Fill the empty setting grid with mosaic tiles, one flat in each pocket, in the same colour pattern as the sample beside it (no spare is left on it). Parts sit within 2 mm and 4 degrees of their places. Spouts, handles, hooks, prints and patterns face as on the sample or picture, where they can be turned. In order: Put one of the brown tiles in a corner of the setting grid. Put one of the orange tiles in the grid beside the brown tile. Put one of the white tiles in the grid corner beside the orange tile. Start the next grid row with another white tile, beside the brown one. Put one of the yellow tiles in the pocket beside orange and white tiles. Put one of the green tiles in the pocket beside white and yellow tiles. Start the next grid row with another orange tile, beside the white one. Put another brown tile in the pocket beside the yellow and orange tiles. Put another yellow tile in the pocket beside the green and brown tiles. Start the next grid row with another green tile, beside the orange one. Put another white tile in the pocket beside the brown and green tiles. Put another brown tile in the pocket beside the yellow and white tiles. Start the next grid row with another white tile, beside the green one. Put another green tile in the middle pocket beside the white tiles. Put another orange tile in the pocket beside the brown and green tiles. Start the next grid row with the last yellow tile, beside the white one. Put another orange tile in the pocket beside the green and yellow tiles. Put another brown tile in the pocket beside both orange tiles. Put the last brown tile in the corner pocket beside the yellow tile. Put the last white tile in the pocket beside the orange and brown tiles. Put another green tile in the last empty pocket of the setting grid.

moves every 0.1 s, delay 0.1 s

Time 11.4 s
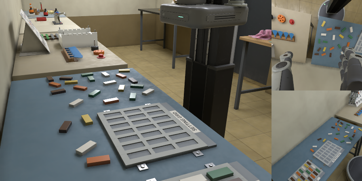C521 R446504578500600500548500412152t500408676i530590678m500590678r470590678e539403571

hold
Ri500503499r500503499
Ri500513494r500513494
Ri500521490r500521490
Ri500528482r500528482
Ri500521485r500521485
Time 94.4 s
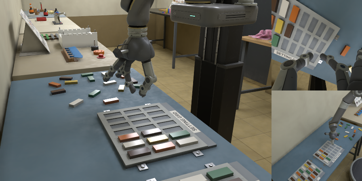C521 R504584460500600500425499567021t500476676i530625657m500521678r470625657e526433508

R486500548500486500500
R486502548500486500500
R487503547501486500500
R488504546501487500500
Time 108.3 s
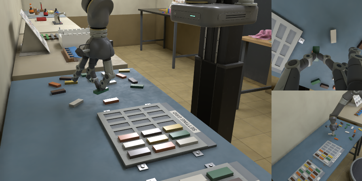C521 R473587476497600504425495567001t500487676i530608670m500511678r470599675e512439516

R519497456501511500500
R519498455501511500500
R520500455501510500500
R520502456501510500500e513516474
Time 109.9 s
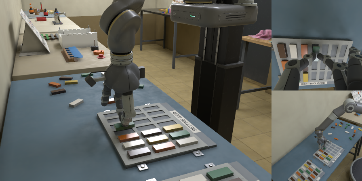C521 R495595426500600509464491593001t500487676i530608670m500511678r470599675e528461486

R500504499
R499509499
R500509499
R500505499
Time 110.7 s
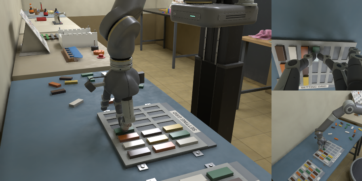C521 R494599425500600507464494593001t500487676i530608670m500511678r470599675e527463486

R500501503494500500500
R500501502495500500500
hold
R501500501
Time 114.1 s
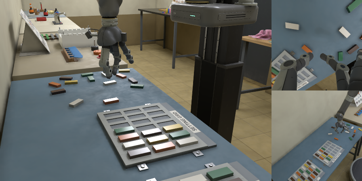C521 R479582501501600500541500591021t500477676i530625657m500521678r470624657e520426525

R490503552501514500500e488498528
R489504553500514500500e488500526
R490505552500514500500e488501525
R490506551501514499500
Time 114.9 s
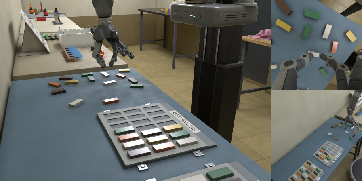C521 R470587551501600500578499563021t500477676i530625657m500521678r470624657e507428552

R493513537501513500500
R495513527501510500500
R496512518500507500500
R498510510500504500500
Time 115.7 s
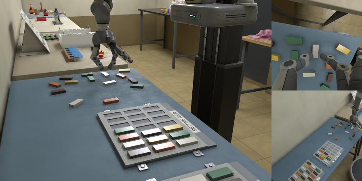C521 R466596568502600500589498546021t500477676i530625657m500521678r470624657e500435560

hold
R500506499t500505500m500494500
R500512499
R500513500
R500510501t500505500m500494500e495507505
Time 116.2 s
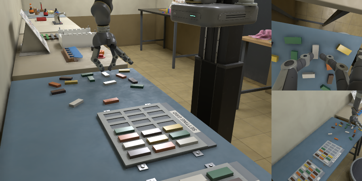C521 R466599567502600501588498547015t500479676i530625657m500518678r470624657e498437560

R500505500t500505500m500494500e497504504
Rt500505500m500494500e499501501
Rt500505500m500494499
Rt500505500m500495500
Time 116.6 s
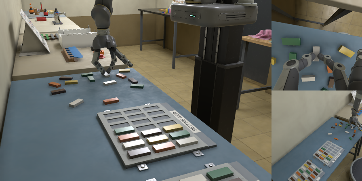C521 R466601567502600501589498546004t500484676i530625657m500512678r470624657e496439561

R500501500t500505500m500499499
Rt500501499i500499500m500496498
Rt500504498i500496503m500492496r500496503
Rt500506496i500493506m500487494r500493506
R500499500t500507497i500492506m500486494r500493506
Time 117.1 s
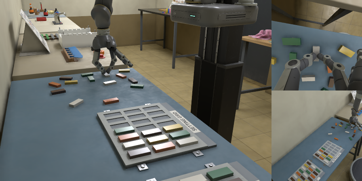C521 R466601567502600501589498546001t500487676i530623658m500511679r470624658e497439561

R501496499i500492506r500492506
R502490495500498500500i500492506r500492506
R503485490500494500500i500492505r500492506
R506482480500490500500i500492505r500492505
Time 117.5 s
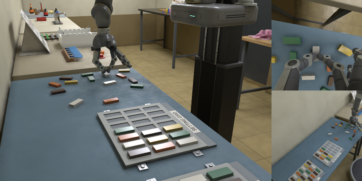C521 R467599567502600501588498548001t500486676i530614665m500510678r470614665e498437560

R511482469500487499500i500492505r500492505
R514483459501486499500i500492505r500492505
R515485453501486499500i500492504r500492505
R516488450500486499500i500492504r500493504e517490472
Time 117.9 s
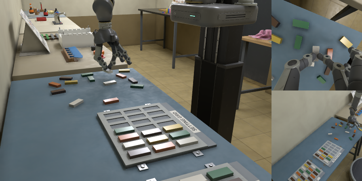C521 R472591551502600502576497565001t500486676i530604672m500510678r470604672e507429547

R517491450500485499500i500492504r500496502e516492474
R516492450500485499500
R517493449500486499500r500498500
R517494448500486499500
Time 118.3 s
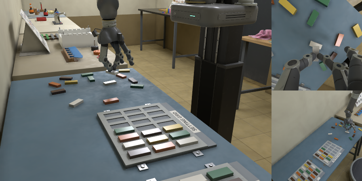C521 R478587531503600503561496579001t500486676i530596675m500510678r470599675e513426538

R517496449500486499500r500497501
R517497449500486499500
R517497449500485499500e513503477
R517498449500485499500e511504478
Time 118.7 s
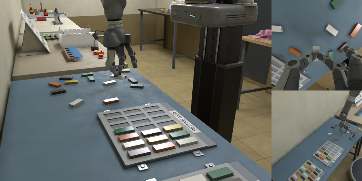C521 R486585508504600504543495590001t500486676i530594676m500510678r470596675e520426524

R516499449500486499500e512506477
R516500449500486500500e512508476
R517501449500485500500
R517501449500485499500
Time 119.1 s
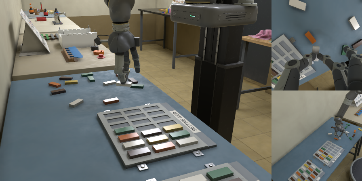C521 R494584483503600506518494598001t500486676i530594676m500510678r470596676e527429511

R517502449500486499500
R517503449500486500500
R517505449500486500500
R517506450500486500500e506520477
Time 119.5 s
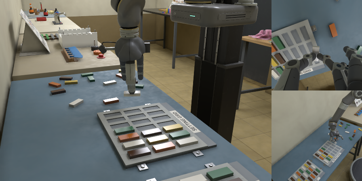C521 R502586460503600508496493600001t500486676i530594676m500510678r470596676e532436500

R516508451500486500500
R515510456500486500500
R513511463500486500500
R509511473499489500500
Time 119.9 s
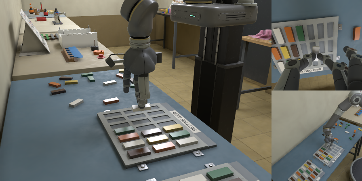C521 R508589441502600509477492597001t500486676i530594676m500510678r470596676e535444492

R506511482499493500500
R502509490500496500500
R501507496
R500504499499500500500
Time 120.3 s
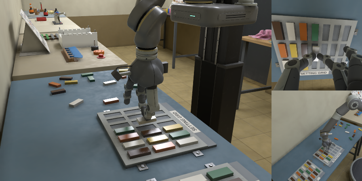C521 R512594432501600510464491593001t500486676i530594676m500510678r470596676e536451487

R500501501499500500500
hold
hold
hold
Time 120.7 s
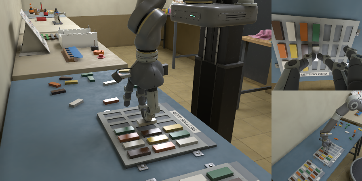C521 R512595432501600509464492593001t500486676i530594676m500510678r470596676e536452486

R499505500
R499509500
R499508500
R499504500
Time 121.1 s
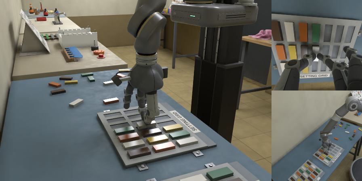C521 R511597432501600509464492593001t500486676i530594676m500510678r470596676e535453486

R500503500
R499502499499500500500
R499502500496500500500
R500502503494500500500
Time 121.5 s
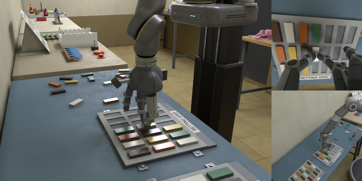C521 R511599431501600508464493593001t500486676i530594676m500510678r470596676e535454485

R500501503494500500500
R500501502496500500500
R501500501498500500500
R501500501
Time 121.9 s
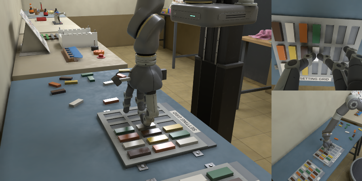C521 R511599432500600500464500593001t500486676i530594676m500510678r470596676e533451488

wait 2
Rt500506497i500503499m500489495r500502499
Rt500500498i500514493m500498497r500513493
Rt500493499i500526484m500507499r500517491
Rt500491500i500522486m500511500r500522487
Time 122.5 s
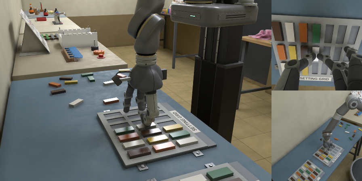C521 R511599432501600500464500593001t500486676i530598675m500510678r470598675e533451488

Rt500491501i500516489m500512502r500517488
Rt500495501i500509492m500507501r500512490
Rr500508493
Ri500503497
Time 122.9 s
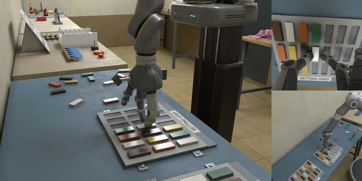C521 R511599432501600500464500593020t500477676i530622659m500521678r470622660e533451488

R500498500r500502498
R500494501500501500500
R499488505500504500500
R499482511500508500500
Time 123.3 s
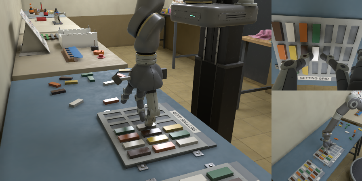C521 R511598433501600500466500594021t500477676i530625657m500521678r470624657e533449489

R498479521500512500500e502477515
R497478532500515500500e502472520
R496481541501517500500e503472522
R496485546501518500500
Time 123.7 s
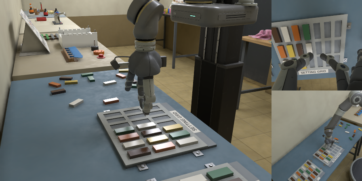C521 R510589442500600500482501598021t500477676i530624657m500521678r470624657e534440495

R496490548501517500500
R495492549501517500500
R495494549501517499500
R496496549501517499500
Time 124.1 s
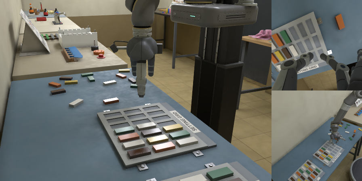C521 R508584463500600500509500600021t500477676i530624657m500521678r470624657e536430505

R495498549501517500500
R496499548501517500500
R496500549501517500500
R495501549501517500500
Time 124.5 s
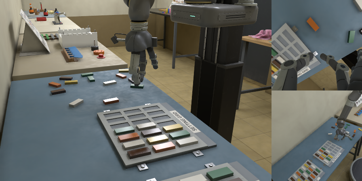C521 R507583485500600500535500594021t500477676i530624657m500521678r470624657e534424513

R495503549501517500500
R495504549500517500500
R496505549500517499500
R496506549501518499500
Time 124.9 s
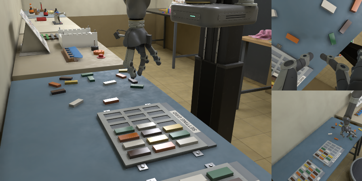C521 R504584506500600500559500581021t500477676i530624657m500521678r470624657e529421522

R495507548501518500500
R495509548501517500500
R496511545501516500500
R497513540501516500500
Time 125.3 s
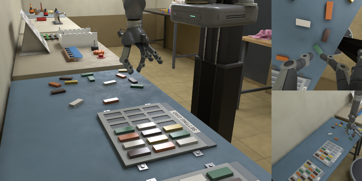C521 R502588531501600501580498559021t500477676i530624657m500521678r470624657e518422537

R498513531500513500500
R498513522500509500500
R498511514501506500500
R499508506501503500500
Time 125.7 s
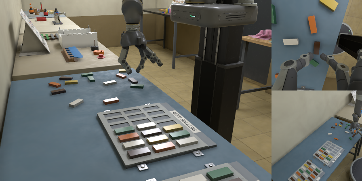C521 R501594543502600500590498544021t500477676i530624657m500521678r470624657e509427545

R500505502
R500503501
hold
hold
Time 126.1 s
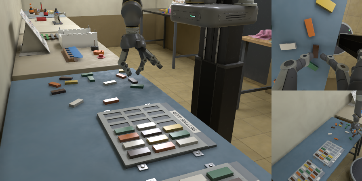C521 R501596545502600501590498543021t500477676i530624657m500521678r470624657e508428545

hold
R500506499t500505500m500495500
R500512499
R500513500t500505500m500495500
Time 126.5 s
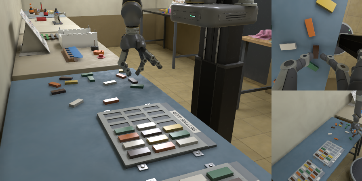C521 R501597544502600501590498543020t500477676i530624657m500521678r470624657e507429545

R500509500t500505500m500495500
R501505500t500505500m500495500
Rt500505500m500495500
Rt500505500m500495500
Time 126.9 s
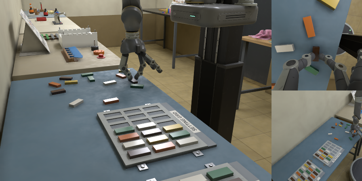C521 R501601544502600501590498543006t500484676i530624657m500514678r470624657e503433545

Rt500505500m500495500
R500501500t500505500m500499500
Rt500502499i500499501m500496498r500499501
Rt500504498i500496504m500491496r500496503
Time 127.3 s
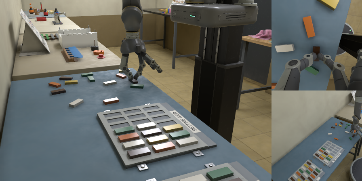C521 R501601544502600501590498543001t500488676i530624657m500512679r470624657e503433545

R500501500t500506496i500493506m500487494r500493506
R500499500i500493506r500492506
R500497499i500492506r500492506
R501491495500498500500i500492506r500492506
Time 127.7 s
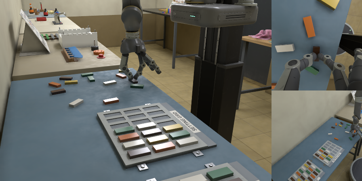C521 R501601544502600501590498543001t500487676i530617663m500512678r470616663e504433545

R502485490500494500500i500492506r500492505
R505482481500489499500i500492505r500492505
R507482471500486499500i500492505r500492505
R508483461500484499500i500492505r500493504
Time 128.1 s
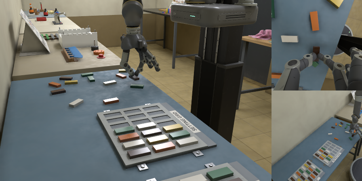C521 R502594538502600501585498553001t500487675i530609669m500512678r470608668e510428541

R510485456500482499500i500492505r500493504
R511489454500481499500i500493504r500493504
R511491453500482499500
R510493452501482499500r500494503
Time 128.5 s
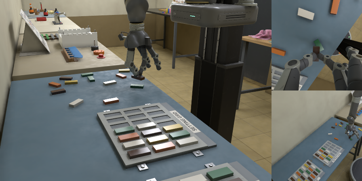C521 R507588515503600502564496577001t500487675i530599675m500512678r470599674e526423523

R511494452501482499500
R512496452500482499500i500498501r500496502
R512497453500482499500e515504481
R512498453500481499500e514505481
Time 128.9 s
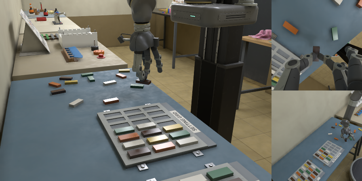C521 R513586494504600504540494592001t500487675i530598675m500512678r470595676e536424512

R512499453500481499500e514507480
R513500452500482499500e513509480
R513500453500482499500e512511481
R513501453500482500500e511512481
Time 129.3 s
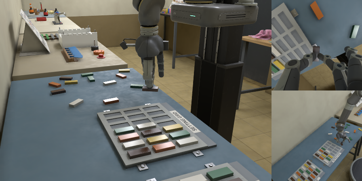C521 R518586473504600506512493599001t500487675i530597676m500512678r470594676e543428502

R513503453500482500500
R513505453500482500500
R513507454500482500500
R513509458500483499500
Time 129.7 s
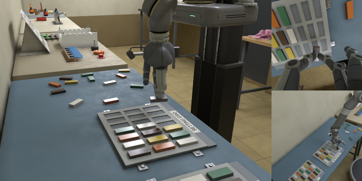C521 R524588452502600508484492598001t500487675i530597676m500512678r470594676e547435493

R511511464500485499500
R508512474500488500500
R505511483500492500500
R503509491499496500500
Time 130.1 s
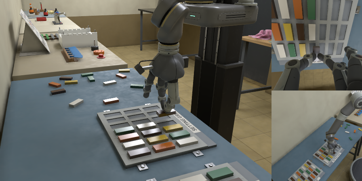C521 R528592440501600510467491594001t500487675i530597676m500512678r470594676e548442487

R501506497
R500503499
hold
R500500500500499500500
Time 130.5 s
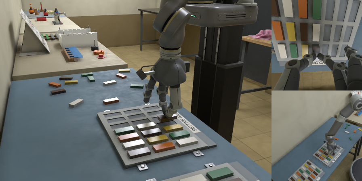C521 R528595438501600509465492593001t500487675i530597676m500512678r470594676e548445485

hold
hold
R499505499
R499509499
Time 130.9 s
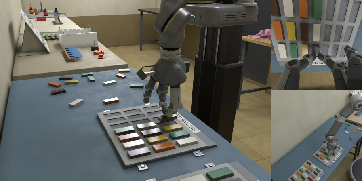C521 R528595438501600509464492593001t500487675i530597676m500512678r470594676e548445485

R499508499
R500505500
R500503500
R499502499499500500500
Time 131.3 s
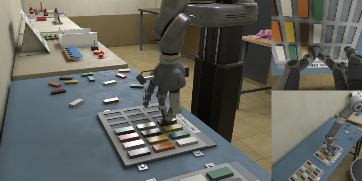C521 R528598438501600509464492593001t500487675i530597676m500512678r470594676e548448483

R499501500496500500500
R500501502494500500500
R500501503494500500500
R500501502495500500500
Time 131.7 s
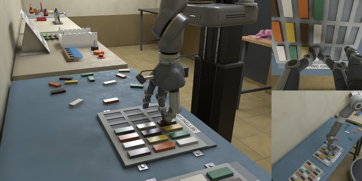C521 R528599438501600503464497593001t500487675i530597676m500512678r470594676e547447485

hold
R500500501
hold
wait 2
Rt500503498i500507496m500493496r500508496
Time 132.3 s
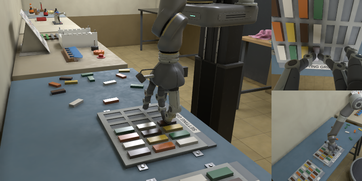C521 R528599438501600500464500593001t500487675i530597676m500511678r470594676e545445486

Rt500495500i500519488m500502499r500517491
Rt500491500i500519488m500509500r500525484
Rt500490501i500516489m500511501
Ri500513490m500509501r500514490
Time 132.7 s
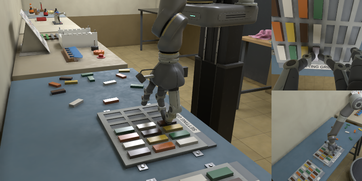C521 R528599438501600500464500593010t500482675i530614666m500515677r470613666e545445486

Rt500496500m500504500
Ri500506495r500505496
R500499500
R500496500
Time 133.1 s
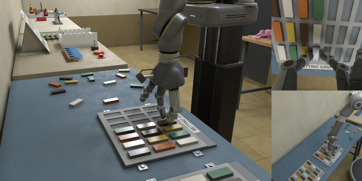C521 R528599438501600500464500593021t500477676i530624657m500521678r470624658e545445486

R498492501500498500500
R493485504500495500500e494490510
R487480508500492500500e490486515
R476478513501491500500e485485518
